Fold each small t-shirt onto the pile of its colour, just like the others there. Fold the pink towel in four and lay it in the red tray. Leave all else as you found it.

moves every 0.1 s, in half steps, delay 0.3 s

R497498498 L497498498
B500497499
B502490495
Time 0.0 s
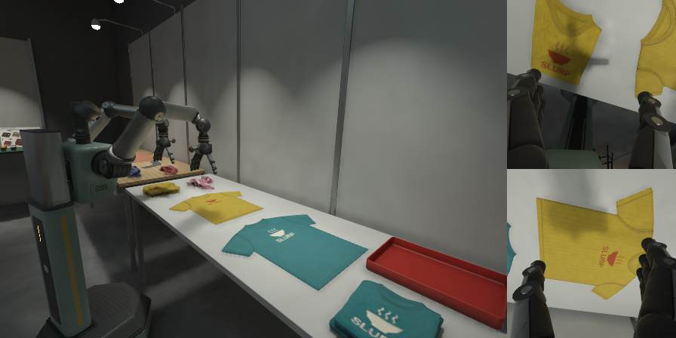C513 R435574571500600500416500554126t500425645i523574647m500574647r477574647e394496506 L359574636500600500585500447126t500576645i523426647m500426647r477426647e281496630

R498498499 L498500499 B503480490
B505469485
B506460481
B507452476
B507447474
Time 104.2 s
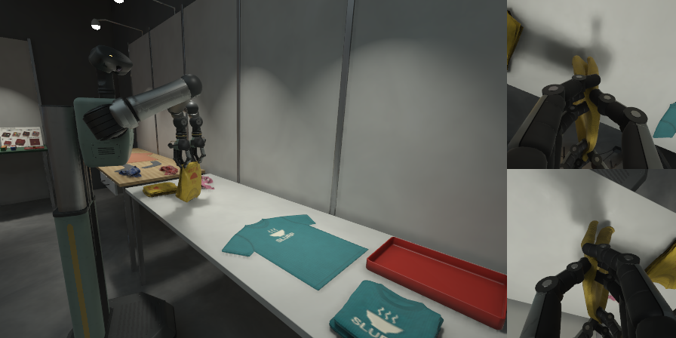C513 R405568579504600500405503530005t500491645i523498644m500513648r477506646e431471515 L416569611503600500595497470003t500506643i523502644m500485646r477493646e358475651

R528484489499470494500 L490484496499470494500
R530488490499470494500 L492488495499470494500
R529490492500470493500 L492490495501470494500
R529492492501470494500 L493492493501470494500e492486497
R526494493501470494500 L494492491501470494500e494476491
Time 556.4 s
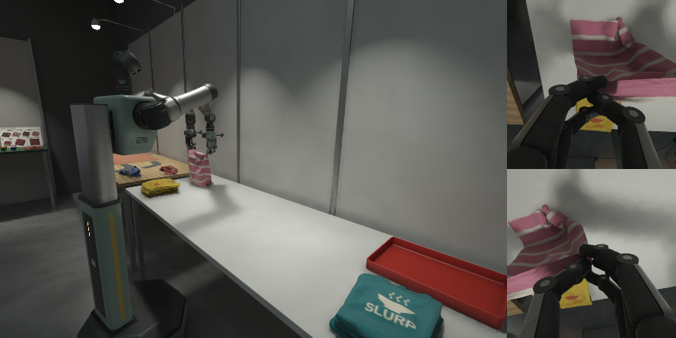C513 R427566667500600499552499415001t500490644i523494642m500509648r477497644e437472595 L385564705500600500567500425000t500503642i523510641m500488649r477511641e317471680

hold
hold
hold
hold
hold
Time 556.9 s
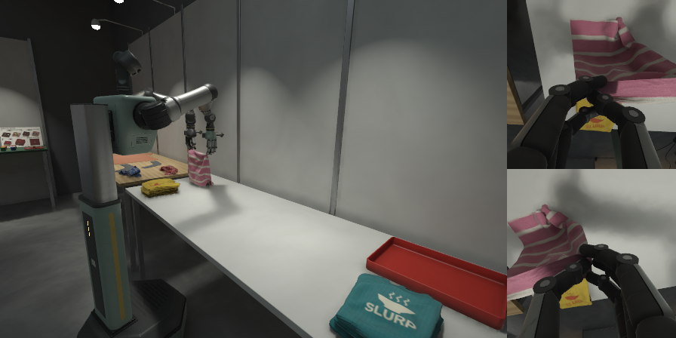C513 R427566667500600499552499415001t500490644i523494642m500509648r477497644e437472595 L385564705500600500567500425000t500503642i523510641m500488649r477511641e317471680

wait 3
R501484494503498499500 L501484494
R504470493504498498500 L504470490501498498500
R509454489504496498500 L506456487504496498500
R510444487502496497500e493462484 L507446485504494498500e502470485
R511438486504496498500e488452481 L510440485504494498500e507460478
R511438483504496498500e490456478 L511440483504494498500e507464478
R512438484504496498500 L512442481504492498500e504472482
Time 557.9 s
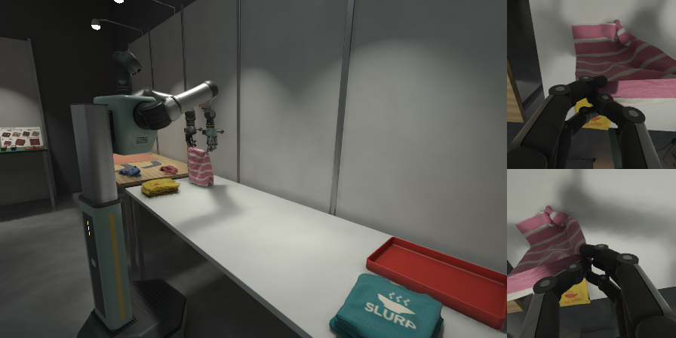C513 R429557666502600502555500416001t500490644i523494642m500509648r477497644e438466591 L386556704501600501569500427000t500503642i523510641m500488649r477511641e316466678

R512440484504494498500 L511442483502492497500e506466480
R512440484502494497500 L512442484502494497500e507460474
R512442481503496495500 L513442482505494496500e507466474
R512442481505496496500 L513442480505494496500
R512440481506496494500e490460468 L511442479505496496500
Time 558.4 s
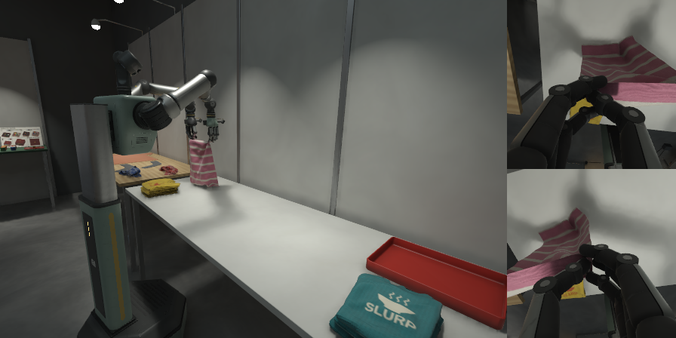C513 R432540663504600505558502419001t500490644i523494642m500509648r477497644e437455584 L389540700504600504573500432000t500503642i523510641m500488649r477511641e316456672

R513442480506498494500e487456464 L511444479508498495500
R511442479509498494500 L512442477509498494500e495462471
R514444478509498494500 L510442476510498492500e494462468
R515442476510498492500 L511442474510498492500e493470474
R513444475510500492500 L511444474509498494500
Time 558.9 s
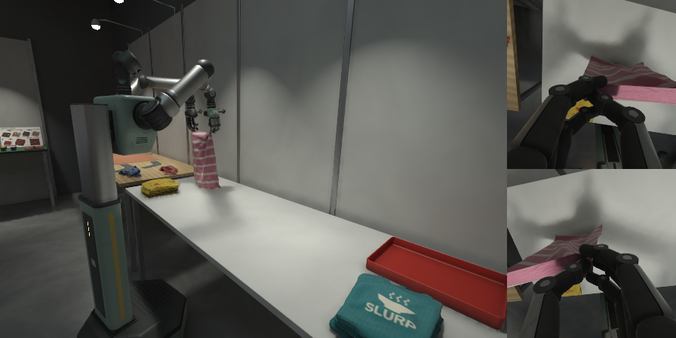C513 R436523658510599512561504421001t500490644i523494642m500509648r477497644e436444574 L393523695510599512576500435000t500503642i523510641m500488649r477511641e314447666

R513444475507500493500 L511444474509500494500
R516446475507498493500 L513446472510500492500
R514444474510498492500 L514444471508498491500e496472469
R514444471510498492500 L512442470508498491500e498466458
R514446471509498494500 L510444469509498494500e498470461
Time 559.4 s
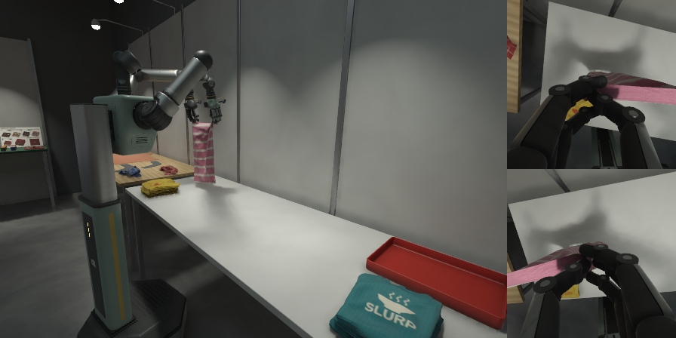C513 R440508652517596520562506422001t500490644i523494642m500509648r477497644e436437562 L397508688517596520576500435000t500503642i523510641m500488649r477511641e311440659

R513456475506498494500 L508456472508498495500
R508470484505500496500 L507470481505500496500
R504486493502500497500 L503486492
R500494500
Rm500483493
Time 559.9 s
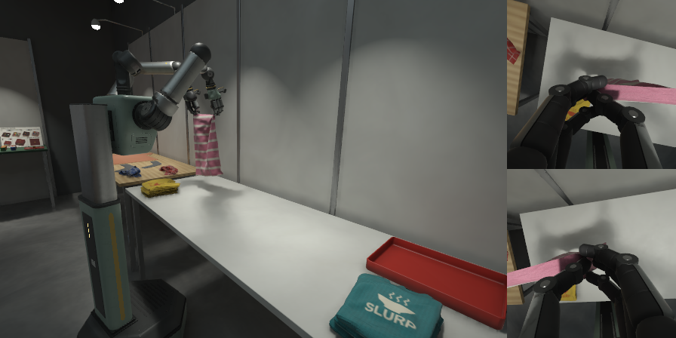C513 R444497646521594527563507423001t500490644i523494642m500509648r477497644e436433552 L400497682521594526577500436000t500503642i523510641m500488649r477511641e310433651

hold
hold
L498496496
R496498495
hold
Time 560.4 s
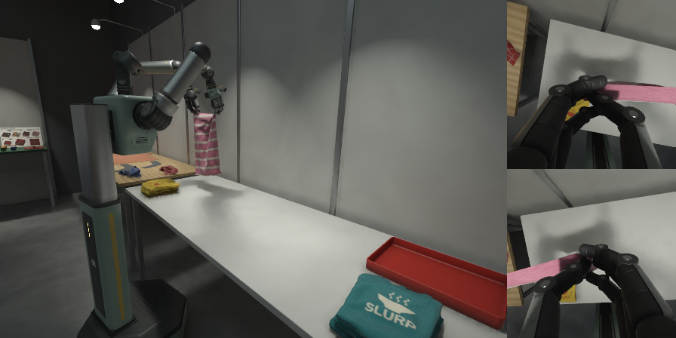C513 R444497647522594527564507423001t500490644i523494642m500509648r477497644e436433552 L400497682522594526577500436000t500503642i523510641m500488649r477511641e310432650

hold
R498498499
hold
hold
hold
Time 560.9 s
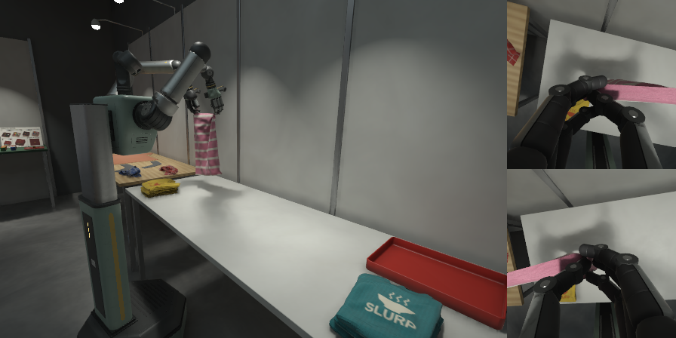C513 R444497647522594527564507423001t500490644i523494641m500509648r477497644e436433552 L400497682522594526577500436000t500503642i523510641m500488649r477511641e310432650

hold
hold
hold
hold
hold
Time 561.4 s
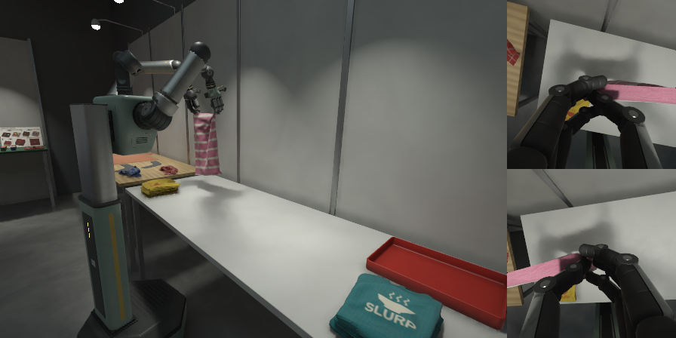C513 R444497646522594527564507423001t500490644i523494641m500509648r477497644e436433552 L400497682522594526577500436000t500503642i523510641m500488649r477511641e310432650

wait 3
B499499500
B497494498
R498498496 B493486496
R501498491502500501500 B487478493
B482470491
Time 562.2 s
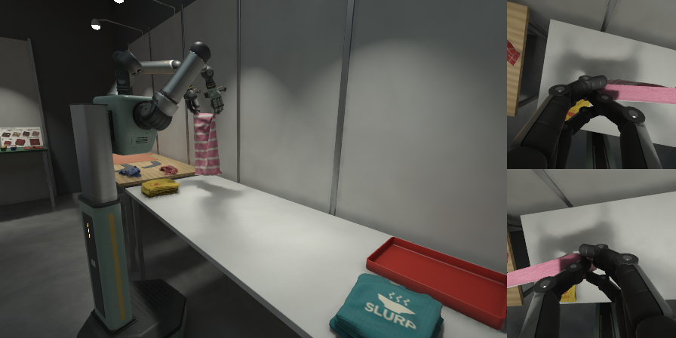C513 R444497645522594526563506423001t500490644i523494641m500509648r477497644e436433550 L401497681522594526577500436000t500503642i523510641m500488649r477511641e310432649

B478461488
L502496489 B475454487
B472450485
B469447484
B467443483
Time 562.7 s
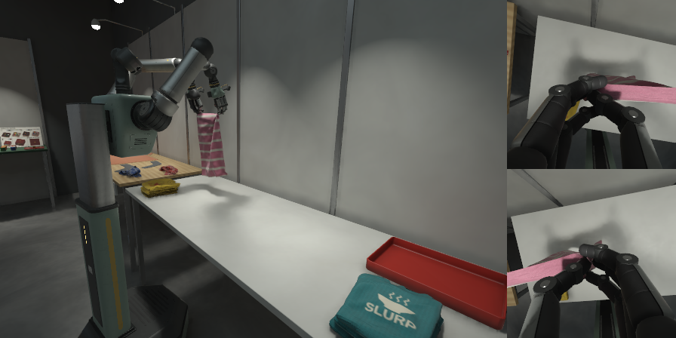C513 R455497622523594526560507421001t500490644i523494641m500509648r477497644e444433527 L413497660523594525574500433000t500503642i523510641m500488649r477511641e322432631

B466442482
B466442482
B466441482
B468443483
B470447484
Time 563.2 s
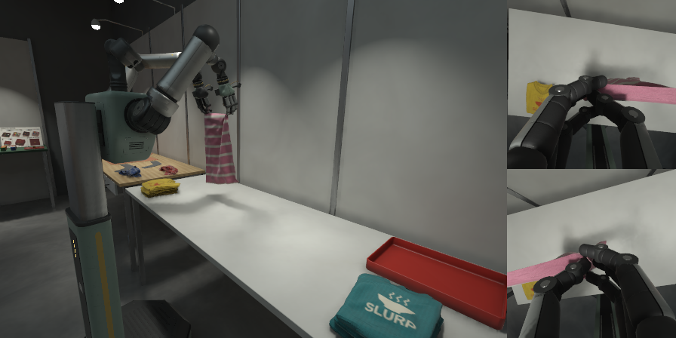C513 R473497581524594525555507417001t500490644i523494641m500509648r477497644e455433487 L433497621524594524570500429000t500503642i523510641m500488649r477511641e340432599

B472452485
R494498506 B476457487
B480464489
B484471491
B488480494
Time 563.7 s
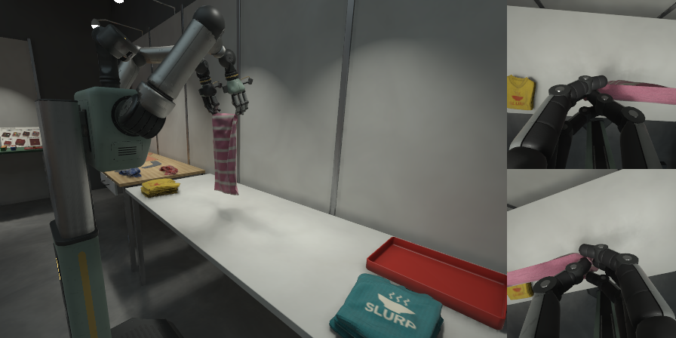C513 R487497542526594524550508414001t500490644i523494641m500509648r477497644e463433451 L449497584525594523566501425000t500503642i523510641m500488649r477511641e355433569

B493488496
hold
hold
B500500500
hold
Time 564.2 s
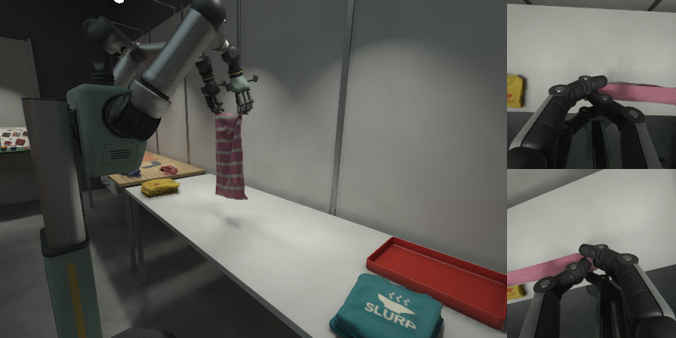C513 R490497529526594523548508413001t500490644i523494641m500509648r477497644e465433438 L454497572526594522564500423000t500503642i523510641m500488649r477511641e359433558

hold
hold
hold
hold
hold
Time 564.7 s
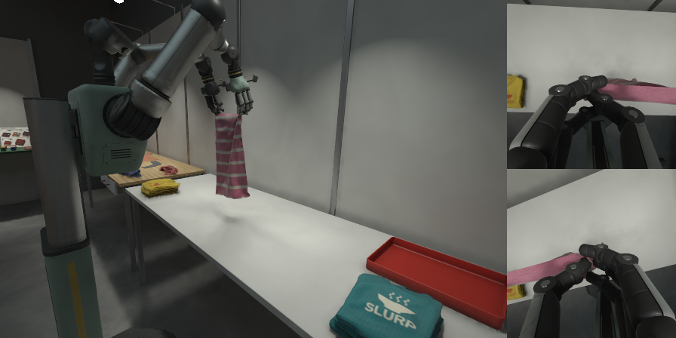C513 R490497529526594523548507413001t500490644i523494641m500509648r477497644e465433437 L454497572526594522564500423000t500503642i523510641m500488649r477511641e359432558

hold
hold
hold
hold
hold
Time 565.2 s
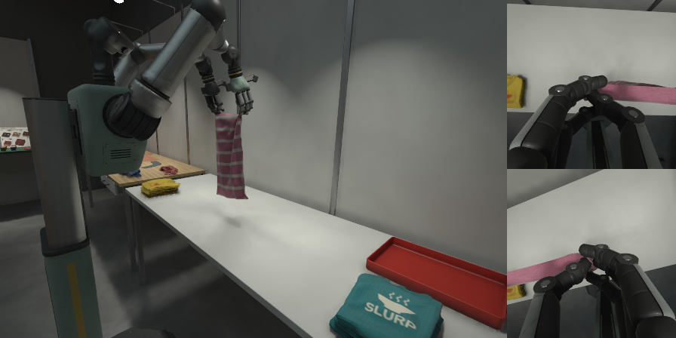C513 R490497529526594523548507413001t500490644i523494641m500509648r477497644e465433437 L454497573526594522564500423000t500503642i523510641m500488649r477511641e359432558

hold
hold
hold
hold
hold
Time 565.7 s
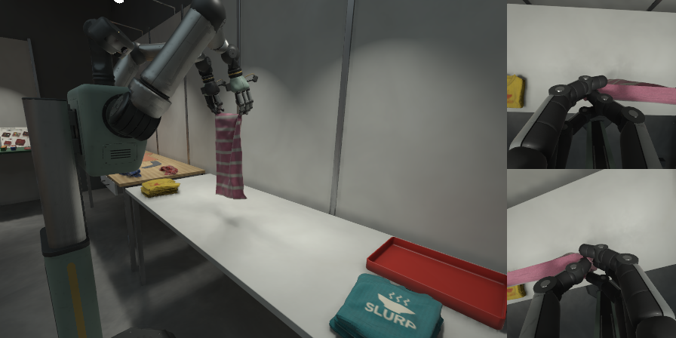C513 R490497529526594523548507413001t500490644i523494641m500509648r477497644e465433437 L454497572526594522564500423000t500503642i523510641m500488649r477511641e359432558

hold
hold
hold
hold
hold
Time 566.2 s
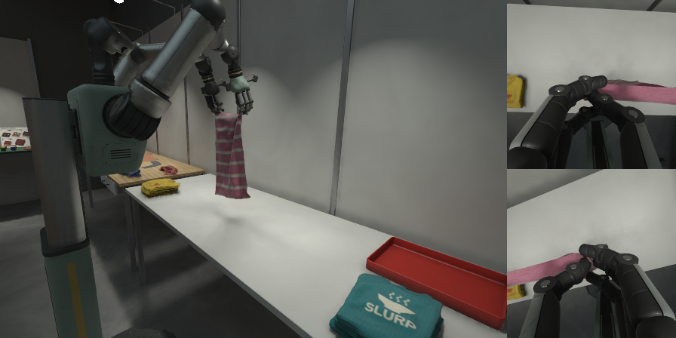C513 R490497529526594523548507413001t500490644i523494641m500509648r477497644e465433437 L454497572526594522564500423000t500503642i523510641m500488649r477511641e359432558

hold
hold
hold
hold
hold
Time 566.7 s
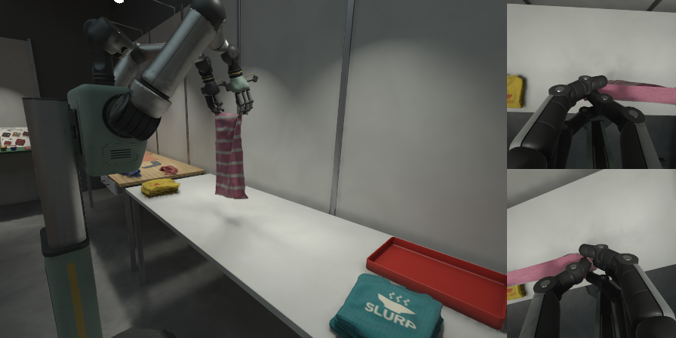C513 R490497529526594523548507413001t500490644i523494641m500509648r477497644e465433437 L454497572526594522564500423000t500503642i523510641m500488649r477511641e359432558

hold
hold
hold
B502500500
B510499500
B522499500
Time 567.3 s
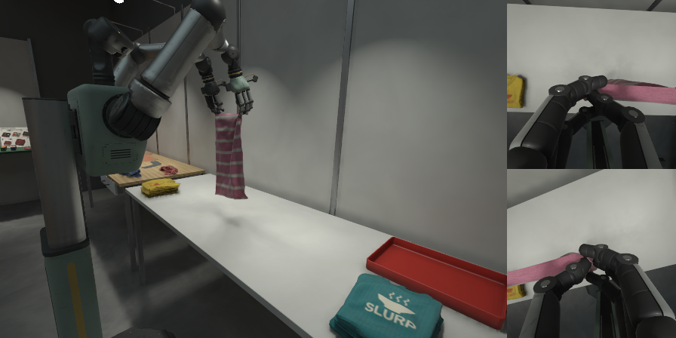C513 R490497529526594523548507413001t500490644i523494641m500509648r477497644e465433437 L454497572526594522564500423000t500503642i523510641m500488649r477511641e359432558

B534498500
B542498500
B545497500
B544497499
B539498499
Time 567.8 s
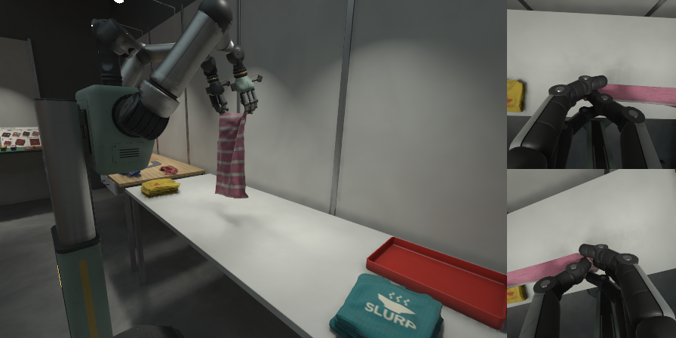C513 R500497537526594523548507413001t500490644i523494641m500509648r477497644e476433446 L464497580526594522564500423000t500503642i523510641m500488649r477511641e370433566

B530499500
B518499500
hold
hold
hold
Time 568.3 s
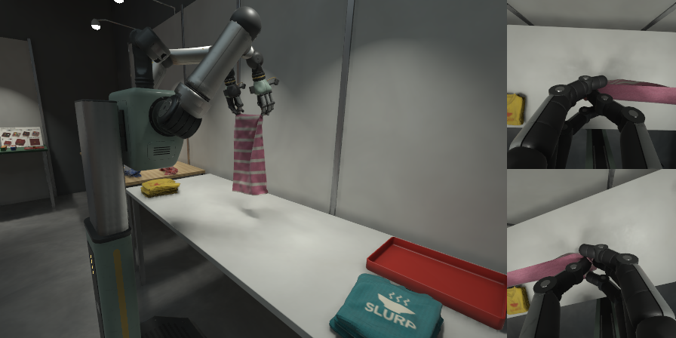C513 R516497549526594522548507413001t500490644i523494641m500509648r477497644e490433456 L480497593526594522564500423000t500503642i523510641m500488649r477511641e384432577

hold
hold
hold
hold
hold
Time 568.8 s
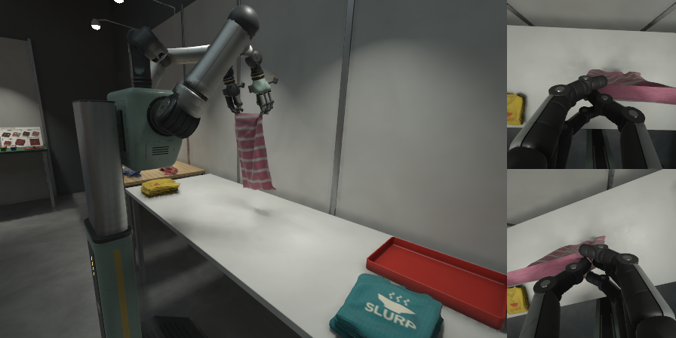C513 R515496548526594523548507413001t500490644i523494641m500509648r477497644e490433457 L478496591526594522564500423000t500503642i523510641m500488649r477511641e384433577

hold
hold
hold
hold
hold
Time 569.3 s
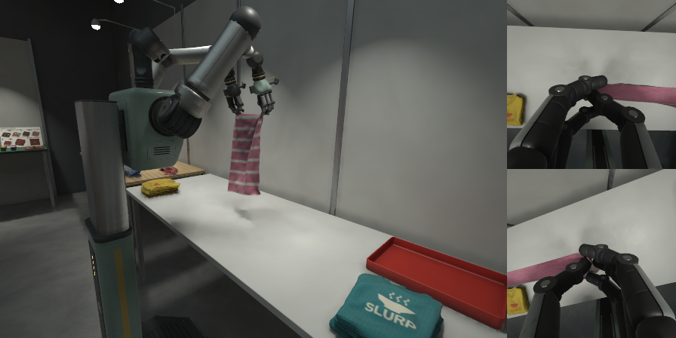C513 R515496548526594523548507413001t500490644i523494641m500509648r477497644e490433457 L479496592526594522564500423000t500503642i523510641m500488649r477511641e384432577

hold
R498498499 L498498499
R506498506501500498500 L504498505501500498500
R517502518502500497500 L514502516502500497500
R530506531505498496500 L527508529505498496500
